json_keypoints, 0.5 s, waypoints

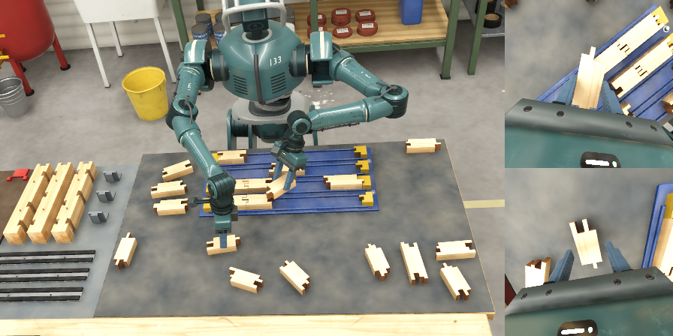R 622 -101 54, 3 -13 -99, -99 -17 0, 59. L 449 75 102, 27 -31 -91, -76 -65 0, 43. Base. Camera 1688 226 1332, -72 -14 -68, -8 99 -12
{"right": {"points": [619.3, -84.4, 172.9, 661.4, -93.9, 54.1, 583.3, -107.3, 53.9]}, "left": {"points": [416.8, 112.2, 211.5, 424.8, 54.5, 101.9, 472.9, 95.5, 102.0]}, "base": [0.0, 0.0, 0.000]}

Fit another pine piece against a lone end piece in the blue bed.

{"right": {"points": [619.1, -84.3, 172.6, 661.4, -93.8, 53.9, 583.3, -107.1, 53.6]}, "left": {"points": [263.2, 38.8, 211.3, 241.7, -13.1, 101.8, 295.1, -6.9, 101.6]}, "base": [0.1, 0.0, 0.000]}
